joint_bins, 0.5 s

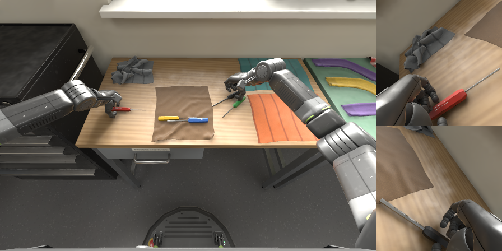R joints 59 31 -53 65 63 -56 -11, 637 -200 788, 0 -1 -100, 84 55 -1, 16, tips 17 25 107, 17 69 107, 7 44 75, -10 40 66, -21 39 59. L joints 67 57 -82 94 47 -49 49, 553 306 781, 0 0 -100, -100 4 0, 17, tips 17 -25 107, 18 -69 108, 7 -43 74, -10 -40 66, -22 -39 60. Torso joints 260. Base. Head 0 52. Camera 100 2 1337, 56 0 -83, 0 -100 0

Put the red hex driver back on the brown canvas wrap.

129 128 128 129 128 127 129 46 129 128 127 128 128 128 128 128 128 128 128 128 128 128 128 127 127 128 127 128 129 128 44 128 128 128 128 128 128 128 128 128 128 128 128 128 128 128 128 128 128 128 128 128
